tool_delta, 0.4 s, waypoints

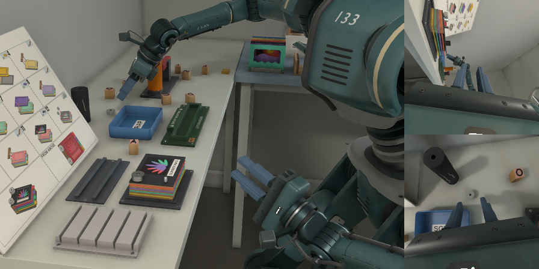R -215 451 1264, -57 82 0, -1 -1 100, 40. L 82 425 778, -70 -34 63, 33 -93 -14, 24. Base. Camera 517, 1 42 91, 100 -2 0

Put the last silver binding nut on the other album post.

R507495555491500511500
